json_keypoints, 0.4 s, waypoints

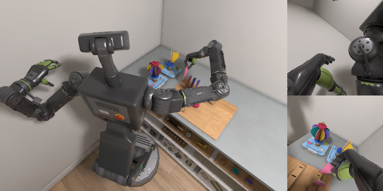R 509 -300 173, -17 10 -98, 46 89 1, 1, tips 15 39 124, 23 55 125, 6 54 125, -10 40 63, -22 39 57. L 10 343 374, 69 14 -71, -73 17 -66, 96, tips 15 12 123, 21 -106 124, 4 -106 125, -13 -107 122, -28 -104 102. Base. Camera -345 -292 879, 57 23 -79, 33 -94 -4
{"right": {"points": [528.6, -311.2, 291.1, 503.9, -309.0, 173.3, 513.3, -290.6, 173.4], "thumb": [14.9, 39.0, 124.3], "index": [23.5, 54.7, 125.1], "middle": [6.0, 54.5, 125.2], "ring": [-9.5, 40.4, 62.9], "little": [-21.5, 39.0, 57.4]}, "left": {"points": [-72.7, 325.8, 459.2, -32.6, 353.0, 335.0, 51.8, 332.8, 412.0], "thumb": [15.0, 12.0, 123.1], "index": [21.1, -105.7, 124.2], "middle": [4.0, -106.2, 125.3], "ring": [-12.5, -106.9, 121.5], "little": [-28.1, -104.4, 102.2]}, "base": [0.0, 0.0, 0.000]}

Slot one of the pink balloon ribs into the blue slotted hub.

{"right": {"points": [536.8, -306.4, 308.6, 515.8, -297.3, 190.4, 529.5, -282.7, 190.8], "thumb": [15.7, 41.0, 124.0], "index": [23.2, 53.5, 124.6], "middle": [5.9, 53.4, 124.7], "ring": [-9.6, 40.7, 63.1], "little": [-21.4, 39.1, 57.9]}, "left": {"points": [-72.6, 325.6, 459.3, -32.5, 352.8, 335.1, 51.9, 332.6, 412.1]}}
